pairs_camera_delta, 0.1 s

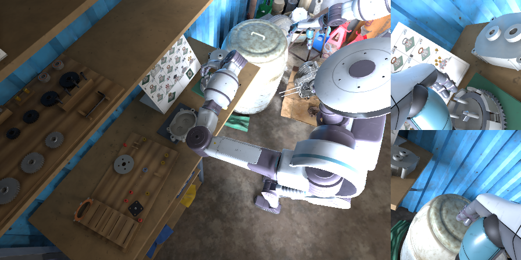R 619 -533 1369, 6 43 90, -68 -64 35, 119, tips 21 -14 152, 30 130 154, 6 130 155. L 94 -300 1363, -21 59 78, 63 69 -35, 107, tips 21 6 153, 34 -122 155, 9 -121 155. Base. Camera 1185, -5 -43 -90

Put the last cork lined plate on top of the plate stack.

R: position x=+0 y=+0 z=+0 thumb thumb_x=+0 thumb_y=+0 thumb_z=+0 | L: position x=+0 y=+0 z=+0 grip=+12 thumb thumb_x=+0 thumb_y=+8 thumb_z=-1 index index_x=+0 index_y=-5 index_z=+0 middle middle_x=+0 middle_y=-9 middle_z=+0 | base forward=+0 left=+0 turn_left=+0.0
